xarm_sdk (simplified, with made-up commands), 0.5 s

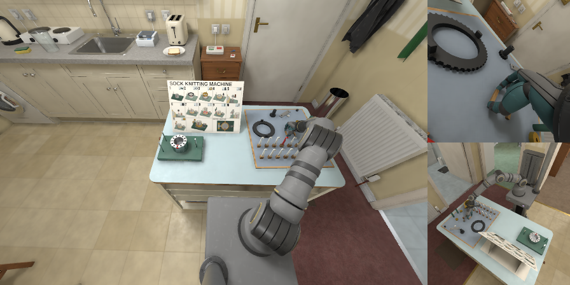R 583 -278 20, 1 -1 -100, 100 3 1, 17, tips 12 21 104, 12 64 105, 5 37 55. Base. Camera 14 160 698, 58 1 -81, 2 -100 0
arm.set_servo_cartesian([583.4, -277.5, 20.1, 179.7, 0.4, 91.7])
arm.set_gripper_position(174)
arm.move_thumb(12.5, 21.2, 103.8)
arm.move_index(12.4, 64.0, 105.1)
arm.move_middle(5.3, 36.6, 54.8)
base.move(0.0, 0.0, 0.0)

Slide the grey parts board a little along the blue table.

arm.set_servo_cartesian([530.6, -278.2, 19.6, 180.0, 0.4, 91.7])
arm.set_gripper_position(22)
arm.move_thumb(14.7, 38.9, 98.8)
arm.move_index(16.4, 36.9, 97.2)
arm.move_middle(5.3, 37.6, 53.0)
base.move(-0.1, 0.0, 0.0)
